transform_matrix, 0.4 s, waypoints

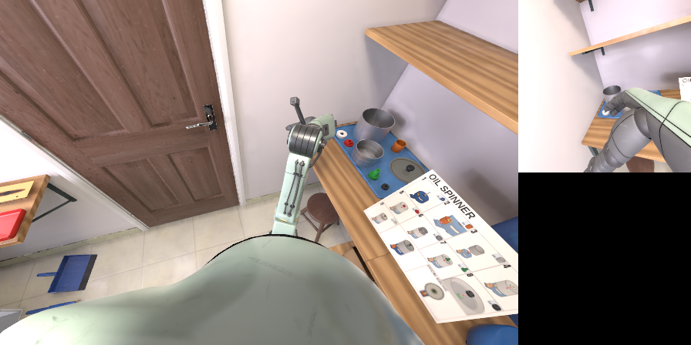R 674 -2 1149, 65 41 -64, 53 -85 0, 115, tips 19 -13 147, 30 125 149, 8 126 150, -13 48 80. Base. Head 16 55. Camera 95 19 1618, 56 16 -81, 27 -96 0
matrix: 0.544 0.530 0.651 0.674 0.340 -0.848 0.407 -0.002 0.767 0.000 -0.641 1.149; gripper: 0.115; thumb: 0.019 -0.013 0.147; index: 0.030 0.125 0.149; middle: 0.008 0.126 0.150; ring: -0.013 0.048 0.080
base: 0.000 0.000 0.000
head: 0.274 0.953

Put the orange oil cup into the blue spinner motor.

matrix: 0.547 0.531 0.648 0.678 0.341 -0.847 0.407 -0.001 0.765 -0.002 -0.644 1.146; thumb: 0.019 -0.013 0.148; ring: -0.013 0.048 0.081
base: 0.078 0.000 0.005
